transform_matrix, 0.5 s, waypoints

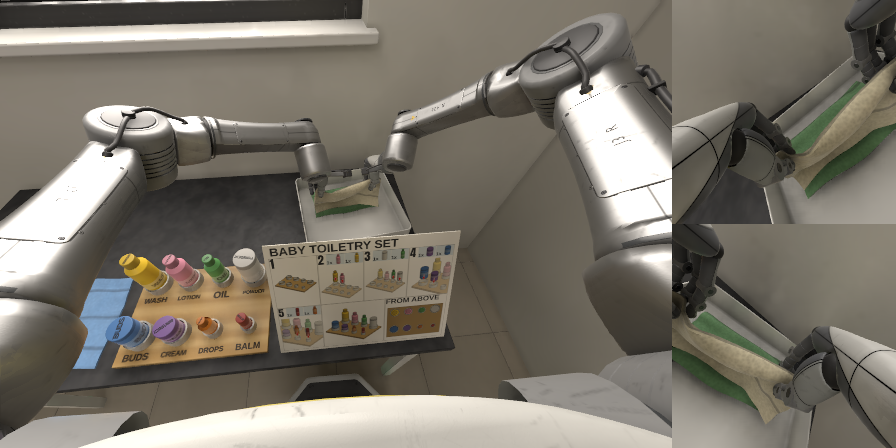R 740 -166 105, -1 0 -100, 99 17 -1, 2, tips 18 45 133, 25 61 135, 6 64 134, -11 58 131. L 721 6 104, -1 0 -100, -100 -6 1, 1, tips 18 -45 133, 26 -62 136, 6 -62 135, -11 -56 132. Base. Head -4 52. Camera 133 -6 692, 61 -4 -79, -7 -100 0
right matrix: -0.168 0.986 -0.006 0.740 0.986 0.168 0.000 -0.166 0.000 -0.006 -1.000 0.105; gripper: 0.002; thumb: 0.018 0.045 0.133; index: 0.025 0.061 0.135; middle: 0.006 0.064 0.134; ring: -0.011 0.058 0.131
left matrix: 0.063 -0.998 -0.008 0.721 -0.998 -0.063 0.002 0.006 -0.003 0.008 -1.000 0.104; gripper: 0.001; thumb: 0.018 -0.045 0.133; index: 0.026 -0.062 0.136; middle: 0.006 -0.062 0.135; ring: -0.011 -0.056 0.132
base: 0.000 0.000 0.000
head: -0.069 0.908

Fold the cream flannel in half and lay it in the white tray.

right matrix: -0.168 0.986 -0.005 0.742 0.986 0.168 0.000 -0.166 0.001 -0.005 -1.000 0.100; gripper: 0.000; thumb: 0.018 0.055 0.128; index: 0.024 0.054 0.132; middle: 0.006 0.060 0.133; ring: -0.011 0.059 0.131
left matrix: 0.064 -0.998 -0.007 0.722 -0.998 -0.064 0.003 0.007 -0.003 0.007 -1.000 0.099; gripper: 0.000; thumb: 0.019 -0.057 0.128; index: 0.023 -0.051 0.132; middle: 0.006 -0.058 0.133
